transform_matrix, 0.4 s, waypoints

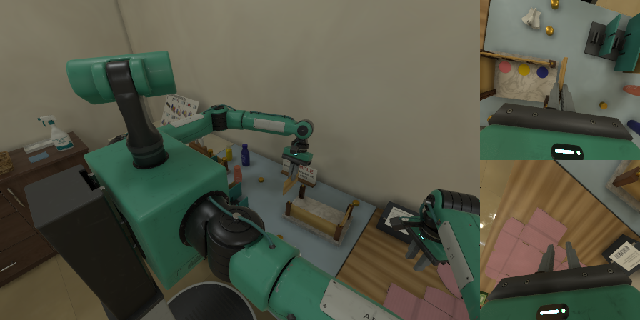R 462 -541 179, 0 0 -100, 70 71 0, 24. L 555 -86 180, -31 -1 -95, -7 100 1, 5. Base. Camera -91 -458 772, 57 60 -56, 70 -71 -6
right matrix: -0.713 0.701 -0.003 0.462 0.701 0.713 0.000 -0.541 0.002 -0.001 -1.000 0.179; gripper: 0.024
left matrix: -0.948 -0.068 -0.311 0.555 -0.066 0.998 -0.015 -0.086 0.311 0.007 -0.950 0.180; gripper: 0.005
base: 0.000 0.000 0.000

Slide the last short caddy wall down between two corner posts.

right matrix: -0.721 0.693 -0.003 0.462 0.693 0.721 -0.004 -0.540 0.000 -0.005 -1.000 0.179
left matrix: -0.951 -0.067 -0.301 0.569 -0.065 0.998 -0.017 -0.109 0.302 0.004 -0.953 0.166; gripper: 0.000
